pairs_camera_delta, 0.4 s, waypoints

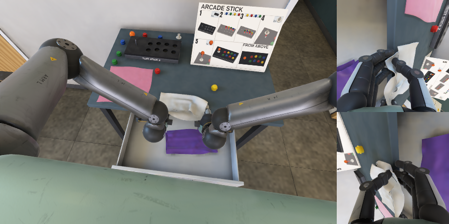R 174 25 753, 10 -26 96, -10 96 27, 0, tips 0 -10 145, 23 14 147, 0 7 145, -23 15 147. L -26 6 764, 10 -25 96, 11 -96 -26, 0, tips 0 6 146, 23 -7 145, 0 -11 149, -23 1 144. Base. Head 8 60. Camera 1476, 0 -50 -87

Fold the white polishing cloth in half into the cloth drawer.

R: position x=+1 y=-6 z=-9 rotation rx=-1.9 ry=-0.1 rz=+0.0 thumb thumb_x=+0 thumb_y=+2 thumb_z=+0 index index_x=+0 index_y=-1 index_z=+0 middle middle_x=+0 middle_y=-3 middle_z=-1 ring ring_x=+0 ring_y=+0 ring_z=+0 | L: position x=+0 y=-7 z=-8 rotation rx=-2.0 ry=+0.0 rz=+0.0 grip=+1 thumb thumb_x=+0 thumb_y=-14 thumb_z=-8 index index_x=+0 index_y=+0 index_z=+0 middle middle_x=+0 middle_y=+15 middle_z=-5 ring ring_x=+0 ring_y=+0 ring_z=+0 | base forward=+0 left=+0 turn_left=+0.0 | head pan=-0.1 tilt=-0.1
